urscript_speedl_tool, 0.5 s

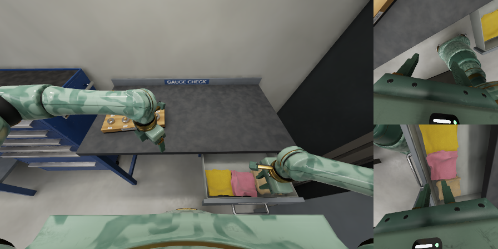R 304 545 129, -1 100 0, 0 0 100, 28. L -129 439 252, 0 100 0, 76 0 -65, 80. Base. Head 0 52. Camera 1433, 0 79 62, 100 0 0

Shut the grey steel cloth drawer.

speedl(in_tool([0.002, -0.001, -0.024, 0.02, 0.00, 0.00]), a=5) # right
rq_move(190) # right
speedl(in_tool([0.001, -0.001, -0.023, -0.01, -0.01, 0.00]), a=5) # left
rq_move(69) # left
set_base([0.000, 0.000, 0.000])
set_head([0.00, 0.00])
